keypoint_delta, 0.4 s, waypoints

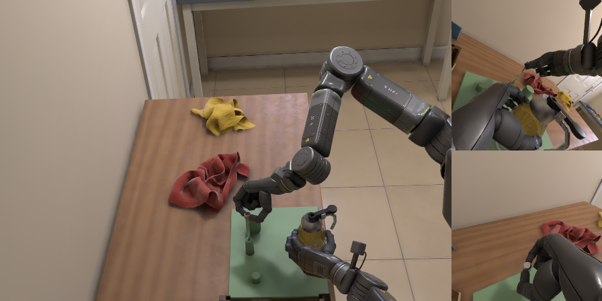R -29 1022 903, -39 82 -42, -73 0 68, 4, tips 18 32 106, 18 59 108, 7 44 73, -10 40 64, -21 39 58. L 132 1058 871, 5 25 97, 100 -1 -5, 65, tips 15 -8 125, 21 -85 125, 4 -91 125, -13 -88 122, -27 -84 109. Camera 1164, -5 66 75, 100 8 0

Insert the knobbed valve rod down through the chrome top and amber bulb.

R505425499496499503503499497t500507497i501491496m500500496r500500496l501500497 L500500500485500501515500500t501464494i499521498m500510499r501505500
